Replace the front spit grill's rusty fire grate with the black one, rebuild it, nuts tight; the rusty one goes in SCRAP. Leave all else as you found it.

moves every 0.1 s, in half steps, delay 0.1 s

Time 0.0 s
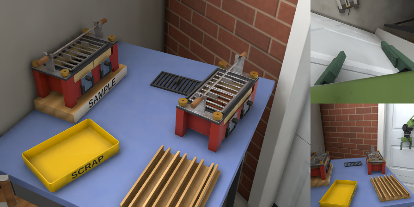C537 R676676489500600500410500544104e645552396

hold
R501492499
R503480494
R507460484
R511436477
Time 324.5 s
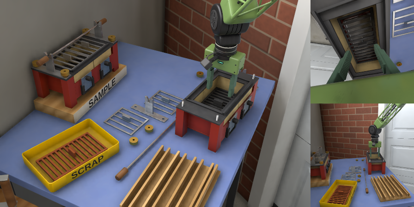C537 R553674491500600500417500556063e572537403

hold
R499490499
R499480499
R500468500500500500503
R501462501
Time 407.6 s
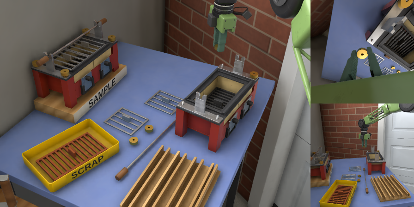C537 R557661535500600500526500403026e575563426

R513468471500426500500
R513476471500426500500
R511502480500424500500
R508526488499424501500
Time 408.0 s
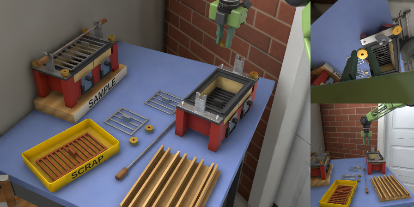C537 R560655528500600500579500439026e577555420

R503538494499430501500
R500536497500438500500
R500524500501454499500
R500516500500472500500
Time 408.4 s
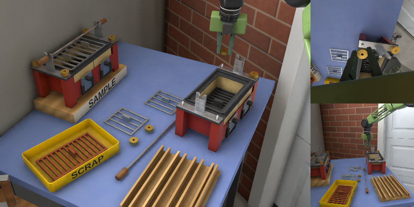C537 R560662527500600500599500485026e577556421

R500508500500486500500
hold
R500500500
hold
hold
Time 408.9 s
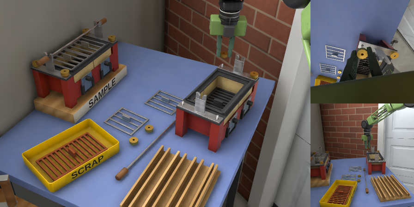C537 R560664527500600500600500494026e577556421

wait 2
R500512500
R501526501
R500534503
R500532500
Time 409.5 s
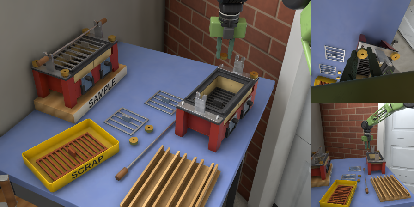C537 R560666527500600500600500494026e577557422

R500526500
R500518500
R500508500
R500502500
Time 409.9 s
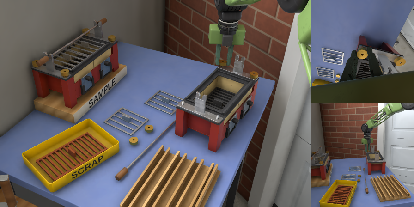C537 R560672527500600500600500494026e577560424

hold
hold
R500502500500534500500
R500502500500568500500
R500502500500580500500
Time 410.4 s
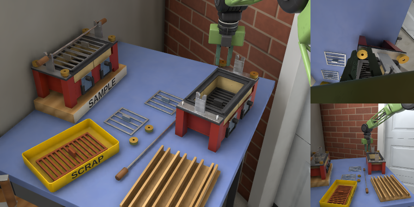C537 R560672527500600500597500477025e577560424

R500502500500582500500
R500502500500582500500
R499502501500582500500
R499502501500582500500
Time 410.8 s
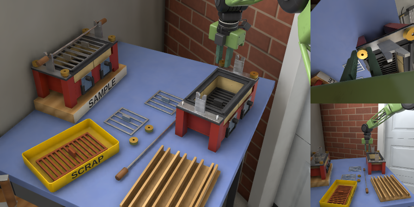C537 R560672527500600500566500425025e577560424

R499502501500582500500
R499502501500582500500
R499502501500582500500
R497502503500582500500
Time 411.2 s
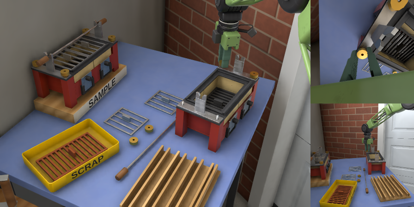C537 R561672527500600500518500402025e577560424

R497502503500582500500
R500502503501582499500
R500502503501582499500
R500502503500582500500
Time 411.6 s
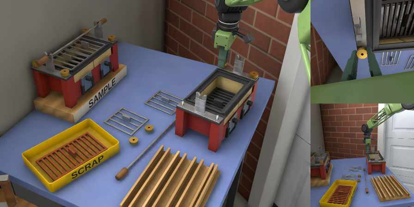C537 R560672527500600500451500413024e577560424

R500502503500582500500
R500502503501582499500
R500502503501582499500
R500502503500582500500
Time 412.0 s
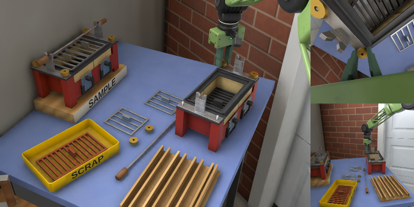C537 R560672527500600500409500458024e577560424

R500502503500582500500
R500502503501582499500
R500502503501582499500
R500502503500582500500
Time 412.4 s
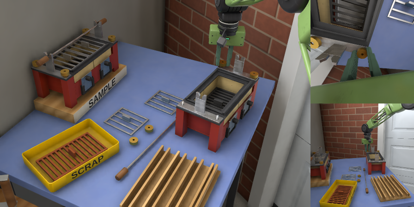C537 R560672527500600500402500518024e577560424

R500500503500582500500
R500500503499582499500
R500500503500582500500
R500500503501582499500
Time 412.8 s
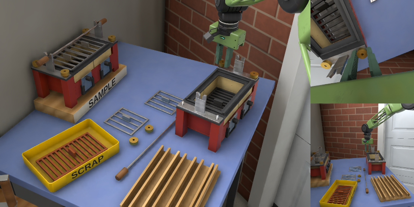C537 R560672527500600500431500572024e577560424

R500500503500582500500
R500500503500582500500
R500500503500582500500
R500500503500582500500
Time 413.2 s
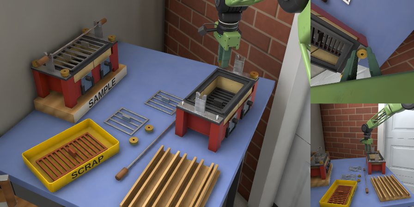C537 R560672527500600500478500597024e577560424

R500500503500582500500
R500500503500582500500
R500500503500582500500
R500500503500582500500
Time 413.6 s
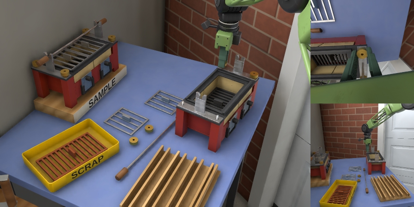C537 R560672527500600500545500589024e577559424

R500500503500582500500
R500500503500582500500
R500500503500572500500
R500500503500540500500
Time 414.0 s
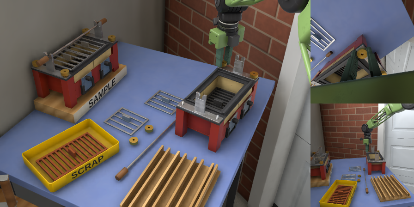C537 R560672527500600500588500547024e577559424

hold
hold
R500500503500502500510
R500500503500502500509
